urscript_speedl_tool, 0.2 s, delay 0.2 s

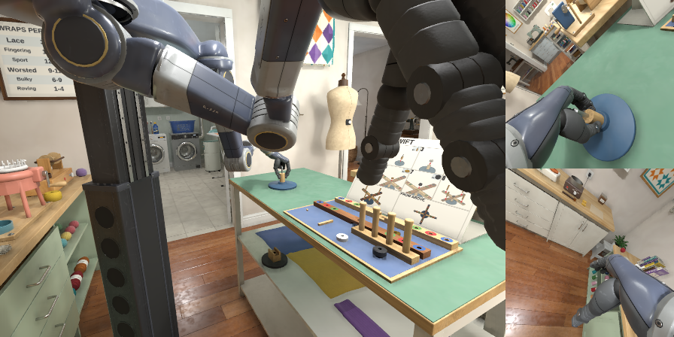R 91 42 110, 2 100 1, 15 0 -99, 96, tips 15 -12 123, 21 106 124, 4 106 125, -13 107 122, -28 104 102. L 140 318 1214, 0 100 0, -96 0 -29, 19, tips 22 -30 124, 23 -65 125, 5 -62 124, -10 -40 60, -21 -39 55. Base. Camera 375, -1 22 98, 100 4 0

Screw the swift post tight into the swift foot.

speedl(in_tool([0.000, 0.000, 0.000, 0.00, 0.00, 0.00]), a=5) # right
rq_move(0) # right
set_thumb([0.000, 0.000, 0.000]) # right
set_index([0.000, 0.000, 0.000]) # right
set_middle([0.000, 0.000, 0.000]) # right
set_ring([0.000, 0.000, 0.000]) # right
set_little([0.000, 0.000, 0.000]) # right
speedl(in_tool([0.003, -0.002, -0.001, 0.00, 0.00, 0.00]), a=5) # left
rq_move(246) # left
set_thumb([-0.002, 0.031, 0.017]) # left
set_index([0.002, -0.018, 0.008]) # left
set_middle([0.003, -0.014, 0.010]) # left
set_ring([0.000, 0.000, 0.000]) # left
set_little([-0.003, -0.006, -0.011]) # left
set_base([0.000, 0.000, 0.00])
